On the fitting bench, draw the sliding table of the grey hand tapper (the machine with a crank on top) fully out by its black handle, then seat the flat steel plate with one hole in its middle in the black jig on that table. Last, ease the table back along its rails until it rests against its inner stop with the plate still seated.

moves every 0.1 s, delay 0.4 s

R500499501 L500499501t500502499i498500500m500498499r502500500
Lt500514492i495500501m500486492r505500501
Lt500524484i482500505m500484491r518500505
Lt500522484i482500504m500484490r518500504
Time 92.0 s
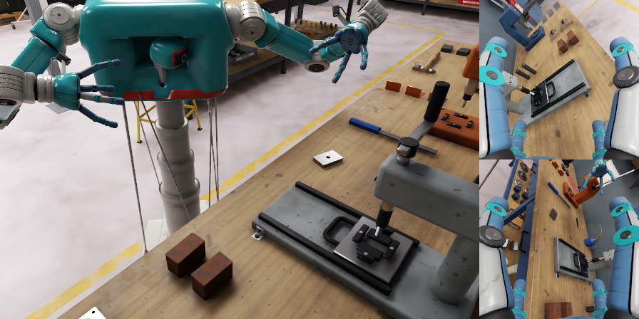C535 R428591440589526537543481412126t500427623i572500623m500572623r428500623e336611466 L564582478441535427421495562126t500573623i573500623m500427623r427500623e572610565

Li482500504m500485489r518500504
Li482500502m500489491r518500502
Li482500501r518500501
Li483500500r518500500
Li484500499r518500498
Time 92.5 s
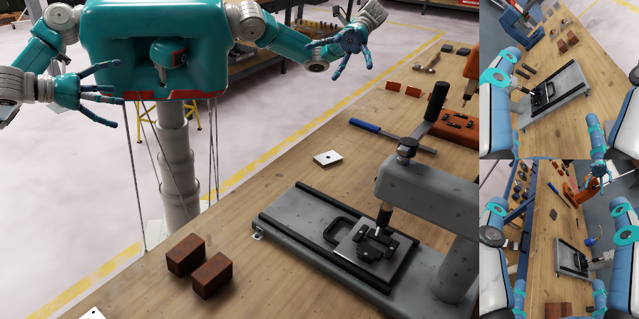C535 R428591440589526538543481412126t500427623i572500623m500572623r428500623e336611466 L564582478441535427421495562126t500597607i555500627m500410613r445500627e572610565

Li486500499m500499499r518500497
Li487500499r517500496
Li488500499r517500495
Li488500498r516500494
Li487500497r516500493
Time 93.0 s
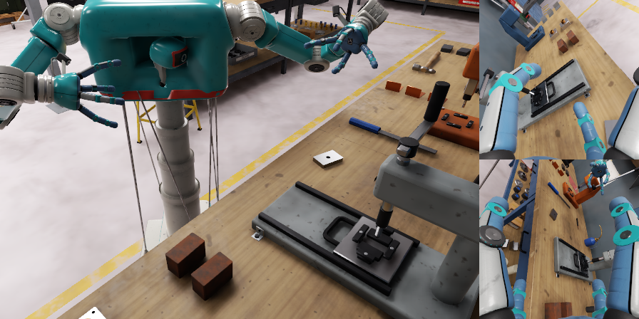C535 R428591440589526538543481412126t500427623i572500623m500572623r428500623e336611466 L564582478441535427421495561126t500598606i533500628m500403607r468500628e572610565

Li487500497r515500492
Li489500497r514500491
L500498501r514500490
Lr513500489
Lr511500490
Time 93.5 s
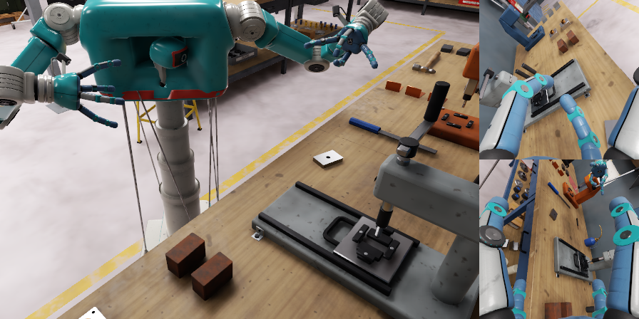C535 R428591440589526538543481412126t500427623i572500623m500572623r428500623e336611466 L564582478441535427421495561126t500598606i516500626m500403607r492500620e572610565

Lr508500491
Lr505500492
L499500498501499500500r504500493
L496506487503493500500
L493513475507486500500
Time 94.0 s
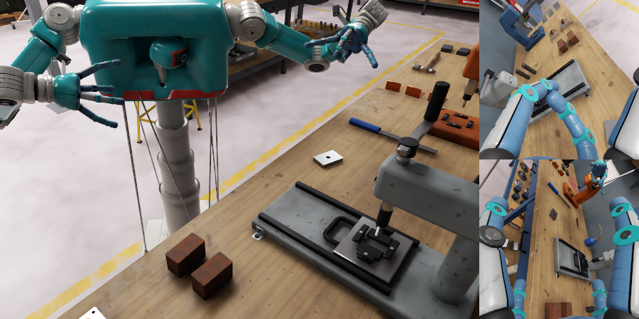C535 R428591440589526538543481412126t500427623i572500623m500572623r428500623e336611466 L564582478441535427421495562126t500598606i510500625m500403607r509500607e572610565

L490520465510481500500
L489523459511477501500
L488524457512476501500
L488524457512476500500
L487524456512476500500
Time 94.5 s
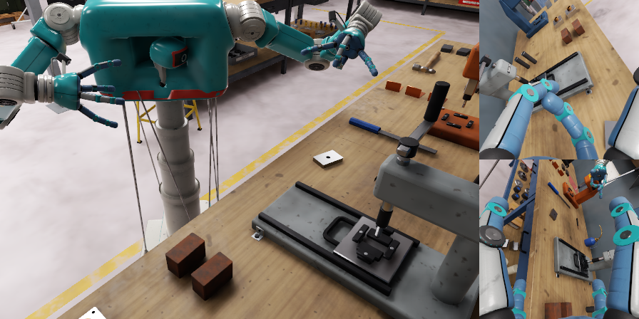C535 R428591440589526538543481412126t500427623i572500623m500572623r428500623e336611466 L562586470452541423413491549126t500598605i509500624m500403607r512500601e572609566

L487523457511477501500
L490519463509480500500
L492515470508483500500
L493514473508485500500e506483453
L494514474507485500500e500498450
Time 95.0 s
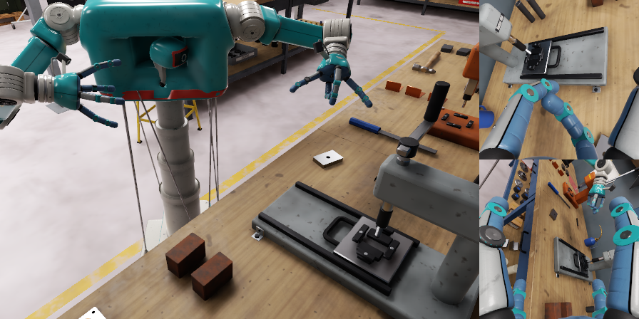C535 R428591440589526537543481412126t500427623i572500623m500572623r428500623e336611466 L555602444490561421401484500126t500598605i509500624m500403607r513500600e584590551

R500499500 L494514473507485500500e494519448
L493515473507485501500e488530447
L491517468509483501500
L490521461511480500500
L490524456511479500500
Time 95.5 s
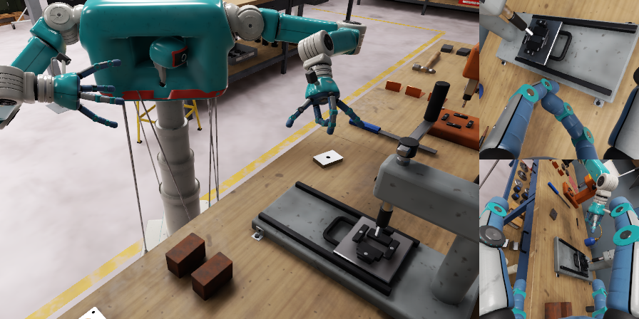C535 R428591440589526537543481412126t500427623i572500623m500572623r428500623e336611466 L552610430511571430405486472126t500598605i509500624m500403607r513500600e586583530

L494526456510480500500
L503528460508484500500
L512530464505488500500
L517528470503493500500
L517522479501497500500
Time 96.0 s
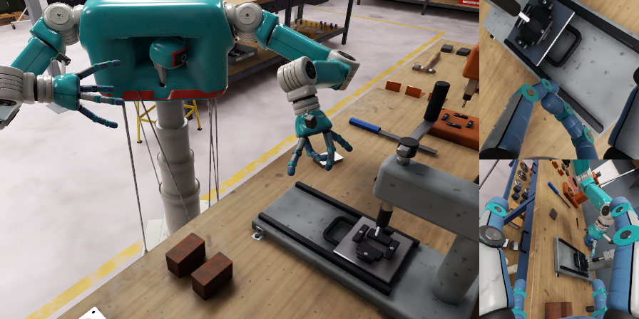C535 R428591440589526537543481412126t500427623i572500623m500572623r428500623e336611466 L548625407534583455424496435126t500598605i509500624m500403607r513500600e568598490

L513513489
L507504497
L502500500
hold
hold
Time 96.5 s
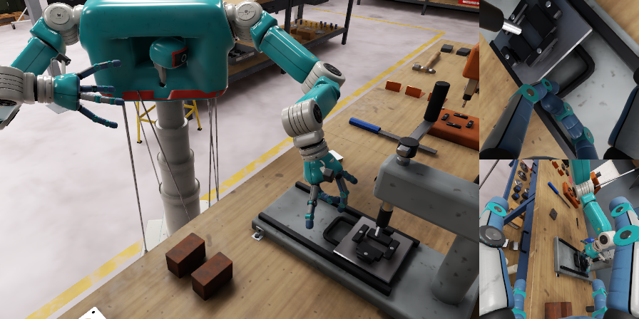C535 R428591440589526537543481412126t500427623i572500623m500572623r428500623e336611466 L554638394539585466433501426126t500598605i509500624m500403607r513500600e558599480

L500506500
L501518498
L501525497
L500526498
L496519503
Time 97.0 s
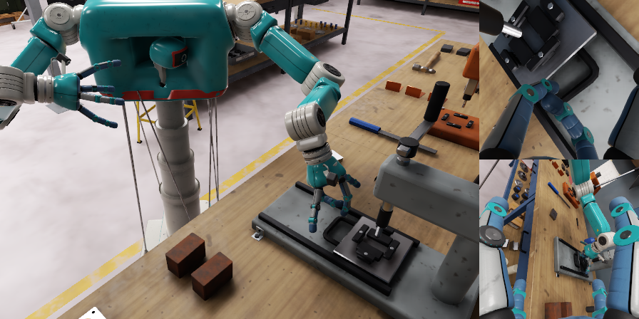C535 R428591440589526538543481412126t500427623i572500623m500572623r428500623e336611466 L555639393539585465433500426126t500598605i509500624m500403607r513500600e558600480

L491508509500499500500
L483501515
L476499522500500501500
L469498527501500502500i487500494
L465497530i477500491e505504508
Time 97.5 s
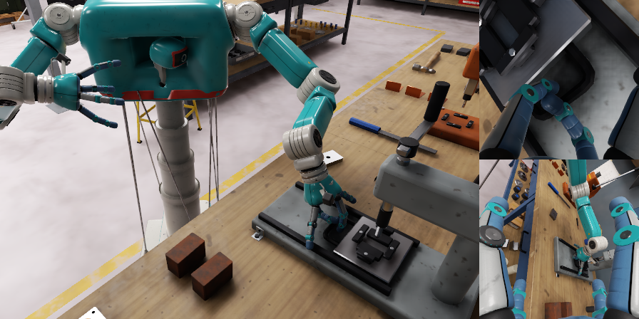C535 R428591440589526538543481412126t500427623i572500623m500572623r428500623e336611466 L554651393539585465433500426126t500598605i509500624m500403607r513500600e556604480

L466497530501500501500i479500492e505500506
L469498527i486500494e505495502
L473499524502500501500i490500495e504494500
L475498522i489500495e503493498
L478498520501500501500i489500494e502494498
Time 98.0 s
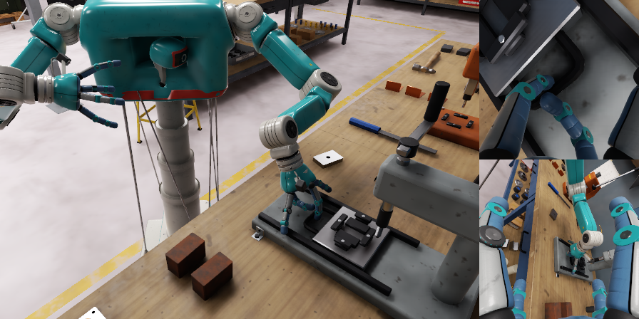C535 R428591440589526538543481412126t500427623i572500623m500572623r428500623e336611466 L541651405538586465433499426126t500598605i514500626m500403607r514500599e558607484

L482499517501500501500i488500494e501496498
L485499514i488500494e501495498
L487498512501500501500i488500494e500495497
L489498510i488500494e500498498
L491498509i488500493
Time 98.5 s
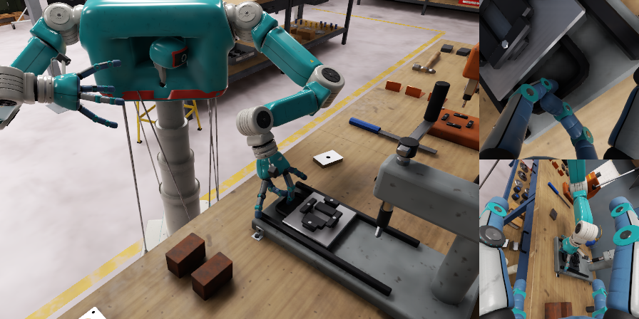C535 R428591440589526538543481412126t500427623i572500623m500572623r428500623e336611466 L527651417536587467433500426126t500598605i510500624m500403607r514500599e560604484

L493498506i488500493
Li487500493
L498498502
hold
hold
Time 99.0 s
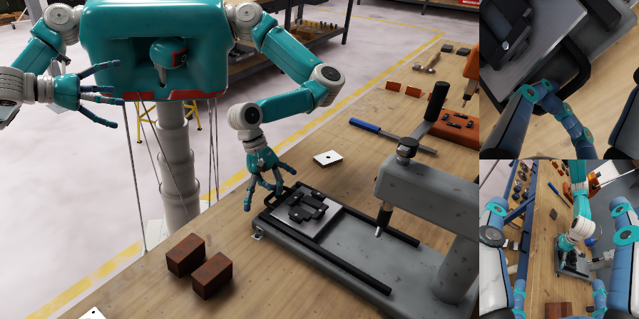C535 R428591440589526538543481412126t500427623i572500623m500572623r428500623e336611465 L522651422536588468433500426126t500598605i509500624m500403607r513500599e560603483

L502494499i486500492
L508488494
L510475495
L508461501499501500500e511474499
L513462513499502500500e520468508
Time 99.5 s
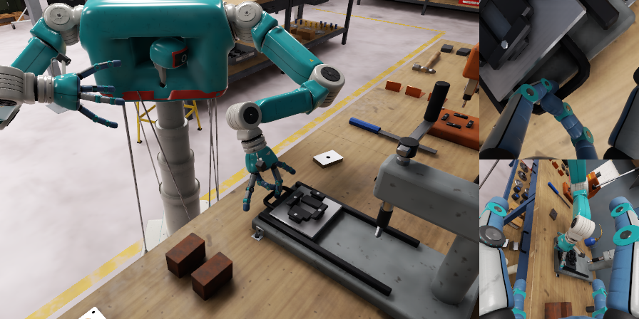C535 R428591440589526538543481412126t500427623i572500623m500572623r428500623e336611465 L522651422536588468433500426126t500598605i509500624m500403607r513500599e560603483

L524476528499504499500
L531490537499506499500
L533496539500506500500
L533499539500506500500
L533499539499506499500e524474554
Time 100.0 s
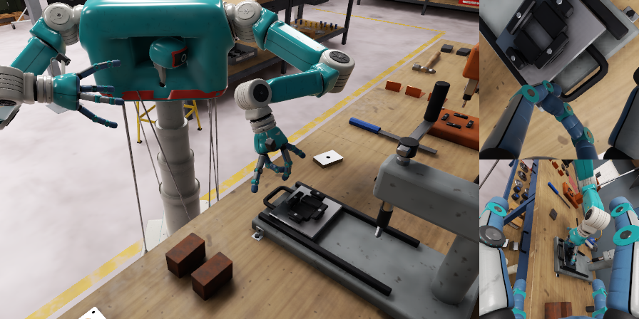C535 R428591440589526538543481412126t500427623i572500623m500572623r428500623e336611466 L530636426535587466430500428126t500598605i506500622m500403607r513500599e569590488

L533499540499506499500
L533499539499506500500
L533500539500506499500
L533501539500506499500
L532507537499507499500
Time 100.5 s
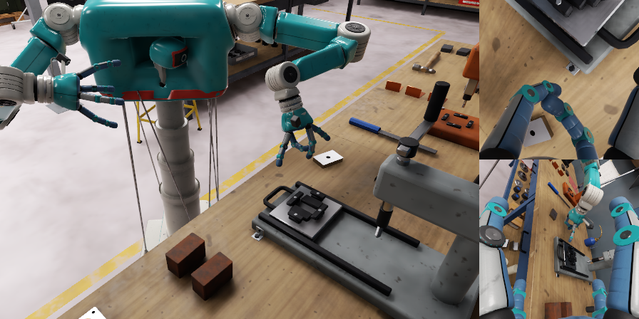C535 R428591440589526538543481412126t500427623i572500623m500572623r428500623e336611466 L549635447532586460422499437126t500598605i506500622m500403607r513500599e584576516

L529516534499508499500
L523522528499508500500
L516522520499507500500
L508516511500504500500
L503506504
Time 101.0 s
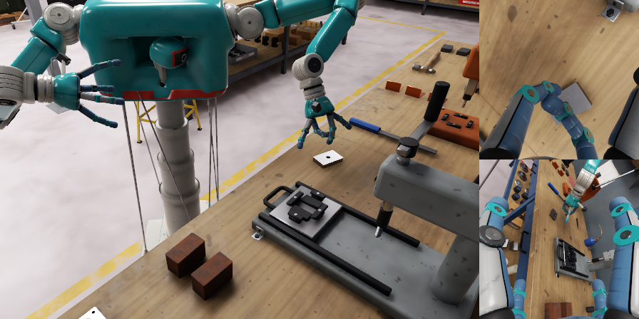C535 R428591440589526538543481412126t500427623i572500623m500572623r428500623e336611466 L566639467528585455415500448126t500598605i506500622m500403607r513500599e582546536

hold
hold
Lt500494505i507500500m500505504r504500491
Lt500483513m500513510r506500489
Lt500478515i510500502m500515511
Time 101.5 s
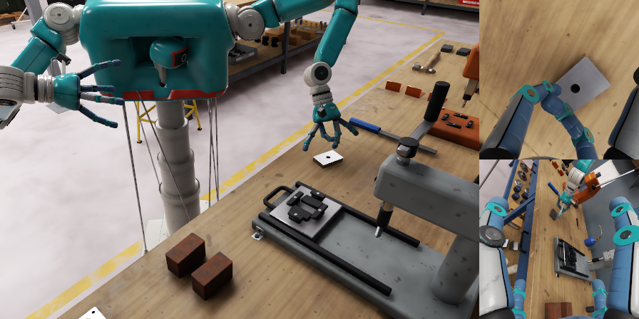C535 R428591440589526538543481412126t500427623i572500623m500572623r428500623e336611466 L571646472524585453412500453126t500598605i506500622m500403607r513500599e581545537

Lt500481511i517500506m500516510r503500491
Lt500484506i517500505m500516508r501500493
L500499501t500485503i517500504m500513505r500500494
Lt500485502i518500503m500511504r499500495
Lt500486501i518500502m500509503r499500496
Li518500501m500508502r499500497
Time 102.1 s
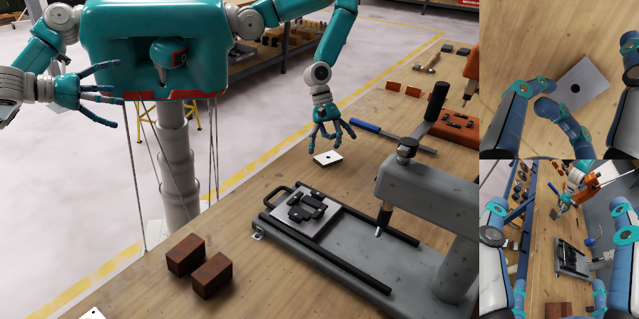C535 R428591440589526538543481412126t500427623i572500623m500572623r428500623e336611466 L571646472524585453412500453126t500578620i516500624m500417617r518500588e581545537

Li518500499m500506501r500500498
Li518500498m500505500
Li518500497m500505500
L499501501i518500496m500505500
L496511501i518500495m500505500
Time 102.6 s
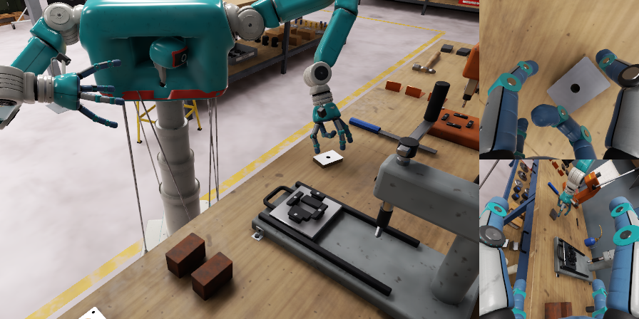C535 R428591440589526538543481412126t500427623i572500623m500572623r428500623e336611466 L571646472524585453412500453108t500556623i545500629m500434624r517500580e581545537

L494522502500499499500i517500493m500505499
L496524501i516500492m500504499
L498519501i513500492
L499509501i513500492m500501500
L500502501i513500491
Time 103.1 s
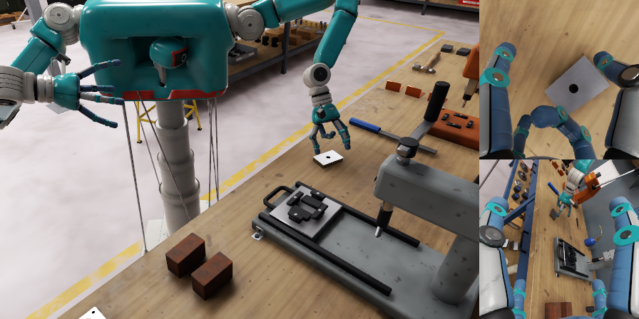C535 R428591440589526538543481412126t500427623i572500623m500572623r428500623e336611466 L570648472524585453412500453101t500555623i568500625m500441624r517500579e582548537

Li512500491
hold
Lt500490500i504500496m500509500
Lm500517500
Lm500517500
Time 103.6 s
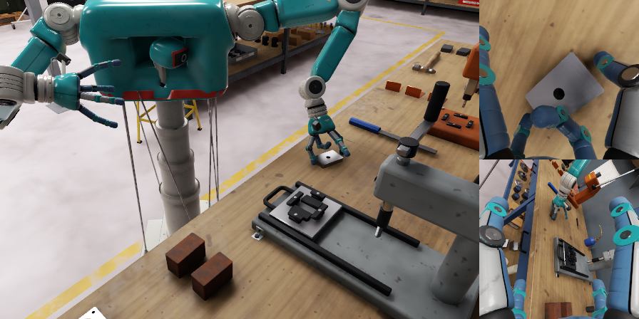C535 R428591440589526538543481412126t500427623i572500623m500572623r428500623e336611466 L569657473526585453412500452097t500555623i591500613m500445623r517500579e585558536

Lm500515500
Lt500496500m500515499
Lt500494499m500516498
Lt500491498
Lt500488497
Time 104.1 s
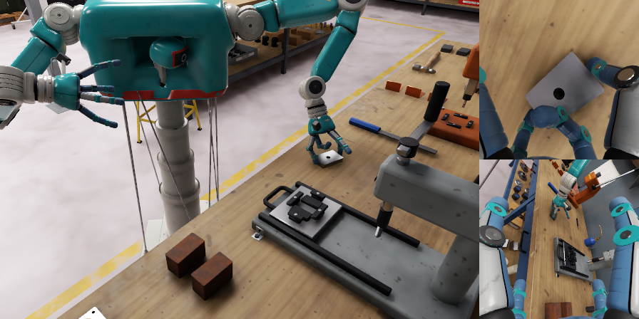C535 R428591440589526538543481412126t500427623i572500623m500572623r428500623e336611466 L569657473526585453412501452077t500547624i597500608m500457624r517500579e585558536

Lt500486497
Lt500483497
hold
hold
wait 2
L500496501
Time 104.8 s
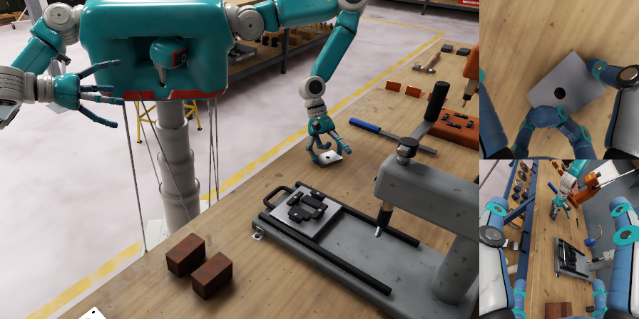C535 R428591440589526538543481412126t500427623i572500623m500572623r428500623e336611466 L569657472526585454412501452075t500546622i597500607m500458624r517500579e585558536

L500492501
L500484500
L500476500
L500472501
L499474501
L499483501
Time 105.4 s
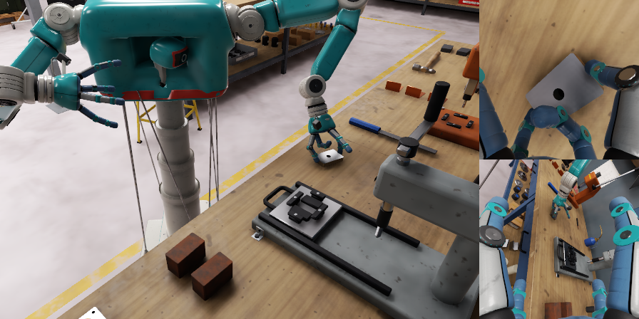C535 R428591440589526538543481412126t500427623i572500623m500572623r428500623e336611466 L569655473526585454412501452075t500544622i597500607m500456624r517500579e585557536

hold
hold
hold
L496491490500498500500
L491483478499497500500
